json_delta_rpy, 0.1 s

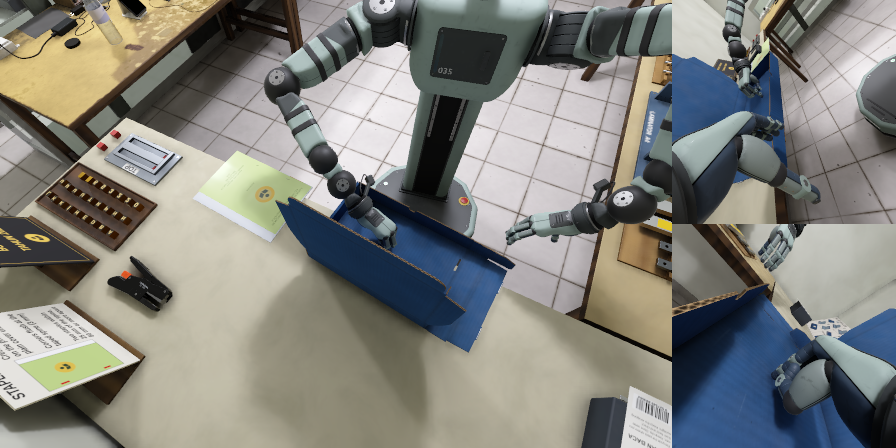R 502 -65 812, 15 30 -94, 40 85 34, 0, tips 18 37 67, 14 40 105, 5 36 63, -8 34 55. L 420 251 871, 1 0 -100, -15 99 0, 81, tips 12 11 103, 18 -89 104, 3 -89 106, -11 -90 102. Base. Camera 887 -30 1606, -44 -21 -87, -31 95 -6

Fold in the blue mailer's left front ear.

{"right": {"position": {"x": 0.4, "y": 0.0, "z": -0.2}}, "left": {"position": {"x": 3.9, "y": -0.5, "z": -12.0}}}
